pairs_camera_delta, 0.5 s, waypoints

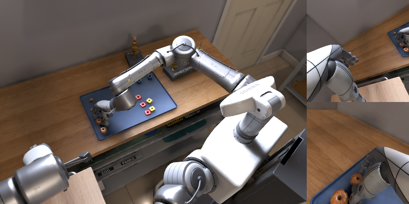R -264 95 1092, -28 76 58, -78 -54 33, 15, tips 16 28 122, 18 72 124, 7 47 80, -11 43 71. L -281 191 637, -6 59 80, 69 61 -39, 104, tips 9 10 133, 25 -112 135, 6 -113 135, -11 -113 131. Camera 967, 6 -59 -80

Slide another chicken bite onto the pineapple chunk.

R: position x=+1 y=-10 z=-13 grip=-15 thumb thumb_x=+0 thumb_y=+5 thumb_z=-1 index index_x=+0 index_y=-5 index_z=-2 middle middle_x=+0 middle_y=+0 middle_z=-4 ring ring_x=+0 ring_y=+0 ring_z=-3 | L: position x=+0 y=+0 z=+0
